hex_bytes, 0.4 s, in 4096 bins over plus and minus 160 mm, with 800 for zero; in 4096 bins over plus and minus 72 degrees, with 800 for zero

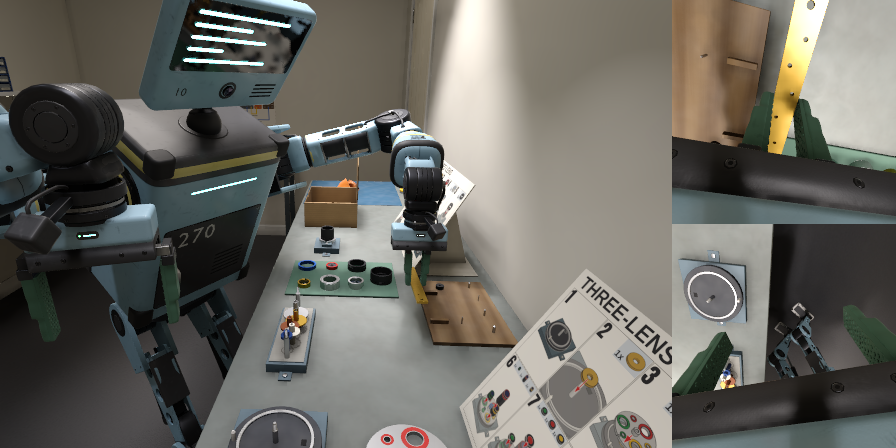R -241 246 373, 0 100 0, -96 0 -28, 110. L 176 402 768, 0 100 -7, -100 0 4, 22. Base. Camera 514, 0 34 94, 100 -1 0

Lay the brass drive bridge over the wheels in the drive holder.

80080080080080080000094AC387D88037DB800FF3800800800
